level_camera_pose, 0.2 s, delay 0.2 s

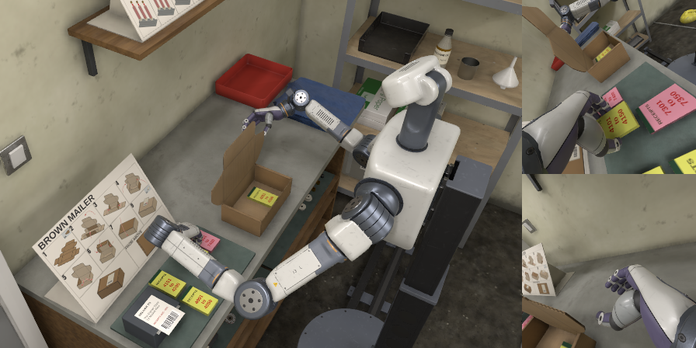R 33 1207 1465, -41 50 -76, -88 0 48, 48, tips 15 15 124, 21 78 126, 4 79 125, -13 79 121, -28 81 109. L -155 1284 973, 0 100 0, -48 0 -88, 51, tips 15 -15 124, 21 -81 125, 4 -81 125, -12 -82 122, -28 -77 110. Base. Camera 1346, 4 69 72, 100 -5 0
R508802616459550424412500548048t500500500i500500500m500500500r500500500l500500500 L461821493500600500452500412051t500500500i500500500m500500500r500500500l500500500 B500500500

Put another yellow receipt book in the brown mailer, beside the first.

R508802616459550424412500548049 L482809503500600500453500412036t501478496i499515498m500507499r500502500l500499500
